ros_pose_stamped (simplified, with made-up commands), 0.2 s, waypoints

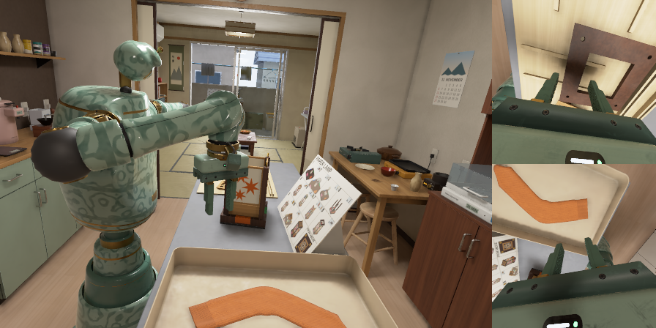R 419 -418 1120, 0 0 -100, -86 -51 0, 40. L 417 523 919, -6 -2 -100, 100 0 -6, 56. Base. Camera 444 -992 1405, 5 95 -30, 100 -2 7
right_pose: {position: {x: 0.4193, y: -0.4183, z: 1.1202}, orientation: {x: -0.870, y: 0.494, z: 0.001, w: 0.000}}
right_gripper: {position: 0.0403}
left_pose: {position: {x: 0.4169, y: 0.5228, z: 0.9186}, orientation: {x: -0.705, y: -0.708, z: 0.025, w: 0.014}}
left_gripper: {position: 0.0559}
base: {forward: 0.0000, left: 0.0000, turn_left: 0.000}

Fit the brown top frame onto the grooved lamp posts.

left_pose: {position: {x: 0.4166, y: 0.5221, z: 0.9122}, orientation: {x: -0.706, y: -0.708, z: 0.025, w: 0.014}}
base: {forward: 0.0001, left: -0.0002, turn_left: 0.000}
